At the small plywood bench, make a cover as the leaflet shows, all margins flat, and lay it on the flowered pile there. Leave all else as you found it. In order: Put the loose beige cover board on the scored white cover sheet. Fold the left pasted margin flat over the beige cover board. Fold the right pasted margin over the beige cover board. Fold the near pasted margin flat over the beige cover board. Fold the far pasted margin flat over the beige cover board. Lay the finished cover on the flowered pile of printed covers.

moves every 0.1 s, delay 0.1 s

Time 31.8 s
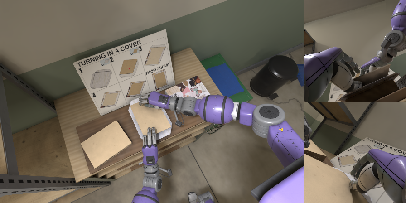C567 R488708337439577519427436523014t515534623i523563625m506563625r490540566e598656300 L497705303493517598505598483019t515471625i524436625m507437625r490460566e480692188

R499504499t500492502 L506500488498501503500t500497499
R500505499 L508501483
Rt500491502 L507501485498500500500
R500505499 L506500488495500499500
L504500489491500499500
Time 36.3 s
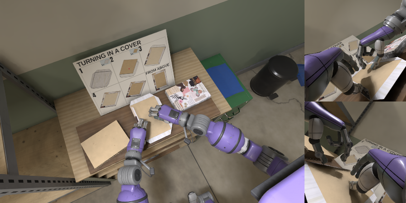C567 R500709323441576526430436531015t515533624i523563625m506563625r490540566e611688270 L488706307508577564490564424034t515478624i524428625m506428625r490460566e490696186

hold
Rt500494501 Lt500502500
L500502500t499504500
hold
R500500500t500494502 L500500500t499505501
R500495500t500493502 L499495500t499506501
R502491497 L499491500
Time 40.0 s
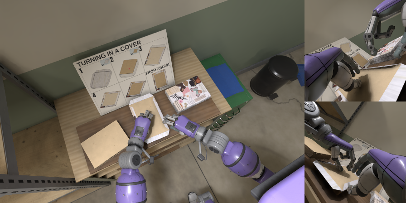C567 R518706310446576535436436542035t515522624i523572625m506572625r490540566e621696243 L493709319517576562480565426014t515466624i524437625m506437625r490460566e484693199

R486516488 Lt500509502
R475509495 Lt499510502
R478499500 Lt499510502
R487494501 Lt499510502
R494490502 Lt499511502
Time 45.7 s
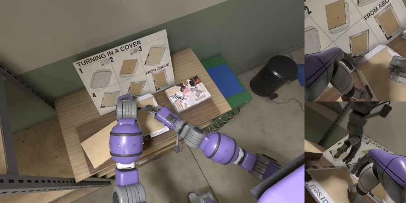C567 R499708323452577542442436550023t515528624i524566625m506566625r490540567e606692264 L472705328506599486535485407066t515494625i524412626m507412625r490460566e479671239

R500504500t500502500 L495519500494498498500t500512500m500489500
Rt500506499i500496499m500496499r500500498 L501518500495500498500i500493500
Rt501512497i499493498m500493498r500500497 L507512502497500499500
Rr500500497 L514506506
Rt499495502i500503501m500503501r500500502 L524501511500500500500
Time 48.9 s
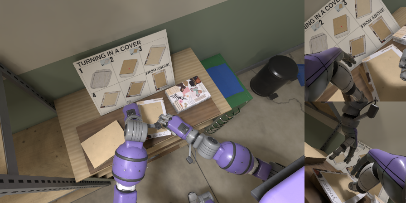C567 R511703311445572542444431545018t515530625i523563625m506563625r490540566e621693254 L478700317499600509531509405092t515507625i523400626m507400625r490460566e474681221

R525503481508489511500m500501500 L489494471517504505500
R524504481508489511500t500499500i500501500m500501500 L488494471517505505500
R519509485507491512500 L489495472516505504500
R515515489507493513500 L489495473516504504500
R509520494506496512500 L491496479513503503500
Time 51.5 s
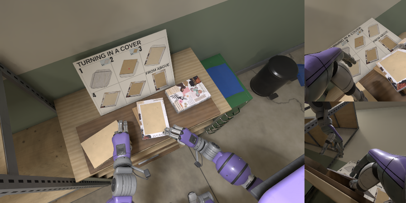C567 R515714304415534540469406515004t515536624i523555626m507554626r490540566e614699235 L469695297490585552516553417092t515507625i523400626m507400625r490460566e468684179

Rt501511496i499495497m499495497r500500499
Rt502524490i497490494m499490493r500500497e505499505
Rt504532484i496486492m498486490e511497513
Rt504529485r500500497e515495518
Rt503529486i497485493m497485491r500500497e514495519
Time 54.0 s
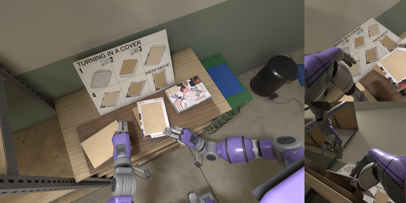C567 R515712304415533541471406514000t514539623i523552625m506552625r490543555e625679278 L469695297490585552516553417092t515507625i523400626m507400625r490460566e469683179

R501467501504500509500
R502465502505500509500
R502467503505501509500t505527487i497485493
R503477504503507507500
R505488505501514503500 L500500500
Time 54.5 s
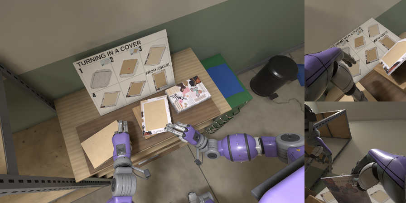C567 R516695305411517543484401507000t515540623i524553625m506552625r490543555e627677280 L470695297490585552516553417092t515507625i523400626m507400625r490460566e469684179

R506495506500518501500
R507496508500519500500e498512487
R507498509500518500500e496511488
R507498510500519500500e493512487
R507498509499519500500
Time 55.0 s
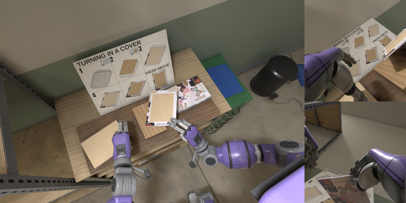C567 R520691310428515568489401510000t516540623i526552625m506552625r490543555e627682274 L470695297490585552516553417092t515507625i523400626m507400625r490460566e468684179

R507499509499518500500
R507499510500518500500
R507498510500519500500
R507498510500519500500i493484492
R507498510500519500500
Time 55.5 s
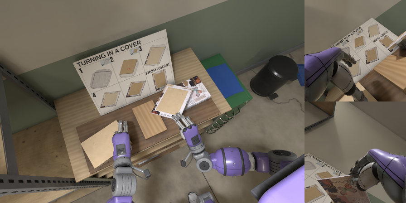C567 R524691316454516588493401514000t516540623i526552625m506552625r490543555e621689266 L470695297490585552516553417092t515507625i523400626m507400625r490460566e468684179

R507499511500519500500e480508492
R506498511499518500500
R506498511499518500500
R507499511500519499500
R507499511500519499500
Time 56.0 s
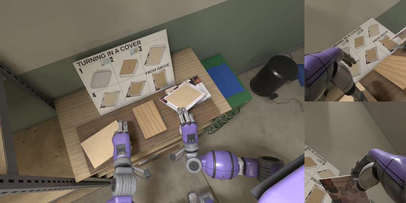C567 R529690322486517598498401517000t515540623i524553625m506552625r490543555e610693261 L470695297490585552516553417092t515507625i523400626m507400625r490460566e468684179

R506498511500517500500
R504498509500514500500
R503498506500510500500
R502499503499505500500
R501500501
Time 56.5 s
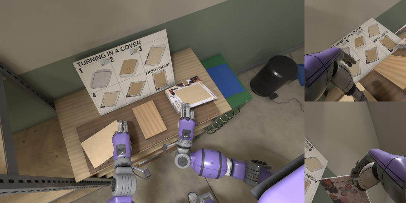C567 R533689327514517598502401517000t515540623i524553625m506552625r490543555e599694259 L469695297490585552516553417092t515507625i523400626m507400625r490460566e468684179

R500500500500500500500
hold
R500501500
R501506502501499499500e502498504
R502510504501498498500
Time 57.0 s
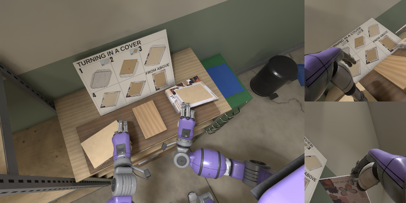C567 R534689327516518597503402517000t515540623i524553625m506552625r490543555e599694258 L470695297490585552516553417092t515507625i523400626m507400625r490460566e468684179

R503512506501497498500t504525488m499484490
R503513505501497498500
R501516500497499499500
R499520495493500500500
R499522493491501501500
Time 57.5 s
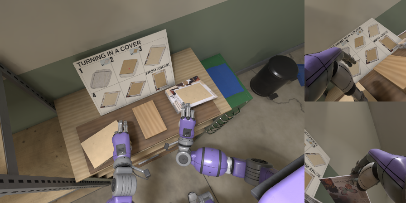C567 R535696329513517598499402517000t515540623i524553625m505552625r490543555e600694259 L470695297490585552516553417092t515507625i523400626m507400625r490460566e468684179

R500522495490501501500t503519492i497488494m500489493
R499522496490500501500t501506498i499497499m500497498e498502494
R499521497491500501500t500500499i500501500m499501500
R500517498492501501500t500500499i500503500m499502500
R500513499493501501500t500502499i500501500m499500500
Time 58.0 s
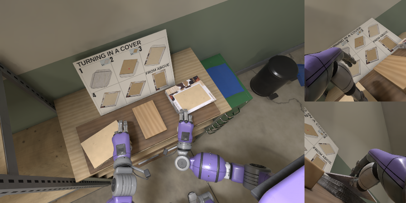C567 R534708326513533593501406533000t515537624i524553625m506553625r490543555e599696255 L470695297490585552516553417092t515507625i523400626m507400625r490460566e468684179

R500507500t501502499i500501500m500501500
Rt501498500i500504500m500504500
R500500500t500490500i501512500m500514500r500498504
Rt500488501i501514500m501513500r500499505
Rt500493501i500508500m501508500r500500507
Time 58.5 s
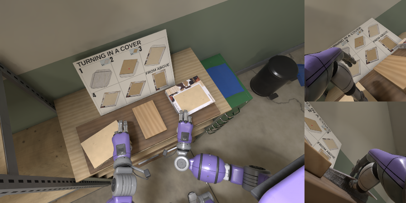C567 R534712326513539591502408539010t515534623i524559625m505558625r490543556e598696254 L470695297490585552516553417092t515507625i523400626m507400625r490460566e468684179

Rt500499501i499501500m501501500r500499506
Rr500499505
R500500499r500498503
R499500495t500501500
R499500489
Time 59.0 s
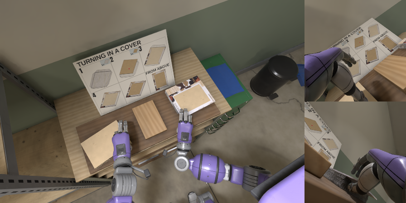C567 R534712326513539591502408539023t515527625i524566625m506566625r490541565e598696254 L470695297490585552516553417092t515507625i523400626m507400625r490460566e468684179

R498499482
R498499480
R499499486
R500500496
hold
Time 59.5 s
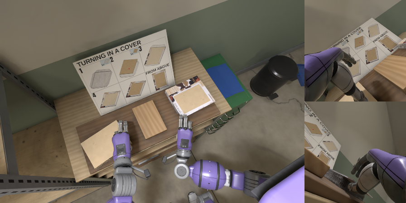C567 R533712318513539591502408539023t515528625i523566625m506566625r490540566e599697249 L470695297490585552516553417092t515507625i523400626m507400625r490460566e468684179

hold
R507498504498497500500m500501500
R515497508496493500500t500498500i500502500m500502500e530498509
R525495513494488501500e548494514
R531493516493485501500t500497500i500503500m500502500e560488515
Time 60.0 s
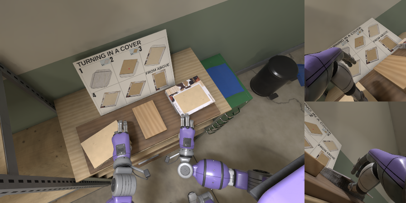C567 R536711320509542590500409542024t515528624i523566625m506566625r490540566e604697251 L469695297490585552516553417092t515507625i523400626m507400625r490460566e468684179

R535491518493483501500e564480517
R533492517493483500500t500498500i500502500m500502500
R529493517493485500500
R523494518494488501500
R510496517496493501500
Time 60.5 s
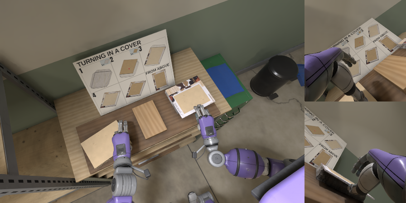C567 R552707328483553583488416552030t515524624i523569625m506569625r490540566e635686259 L470695297490585552516553417092t515507625i523400626m507400625r490460566e468683179

R498499516
R492500516
R492500515
R494500512
R496500509
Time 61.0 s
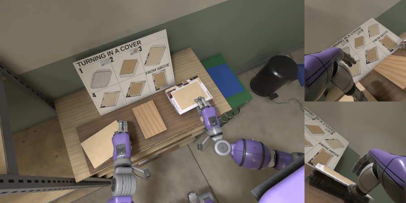C567 R552707337477556580485417554031t515524625i524570625m506570625r490540566e637683264 L469695297490585552516553417092t515507625i523400626m507400625r490460566e469684179

hold
R499499501
hold
R500500500
R500500500t500499500i500501500m500501500
R502497496
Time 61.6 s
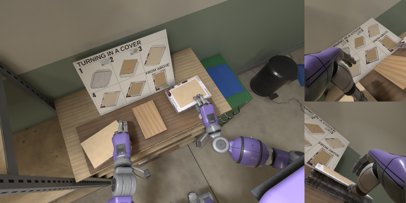C567 R551707339478556580485417554031t515524625i524570625m506570625r490540566e636683265 L470695297490585552516553417092t515507625i523400626m507400625r490460566e469684179

R504493491t500497500i500503500m500503500
R509490486t500496500i500504500m500504500
R513487482499498499500t500497500i500502500m500502500
R515489484497495498500t500493500i500506500m500506500e527481502
R515491489494491497500t500497500i500502500m500502500e530474506
